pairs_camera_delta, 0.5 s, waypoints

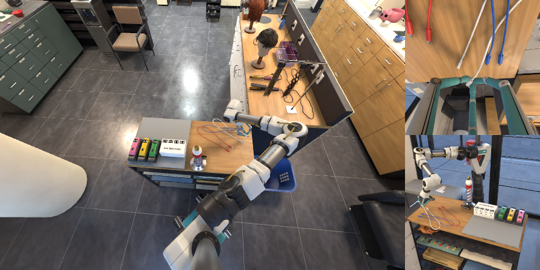R 327 -8 1112, 45 57 69, 63 -75 21, 6, tips 0 -13 199, 3 5 198, -7 5 198. Base. Head -42 60. Camera 1026, 0 -50 -87

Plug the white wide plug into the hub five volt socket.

position x=+0 y=-1 z=+0 rotation rx=-0.1 ry=-0.1 rz=+0.2 grip=-6 thumb thumb_x=+0 thumb_y=+8 thumb_z=-2 index index_x=-4 index_y=-6 index_z=-2 middle middle_x=+5 middle_y=-4 middle_z=-2 | base forward=+0 left=-1 turn_left=+0.0 | head pan=+0.1 tilt=+0.0
